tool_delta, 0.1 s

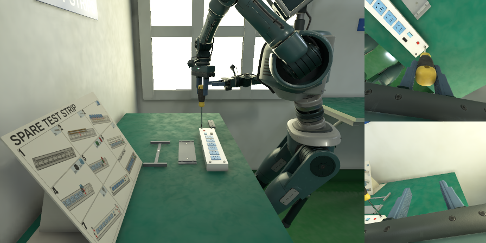R 169 197 1359, -98 6 -19, -19 2 98, 58. L 91 195 1080, 0 100 1, -59 -1 81, 32. Base. Camera 402, 0 30 96, 100 0 0

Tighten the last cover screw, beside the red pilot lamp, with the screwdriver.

R500500500 L500500505501500478468
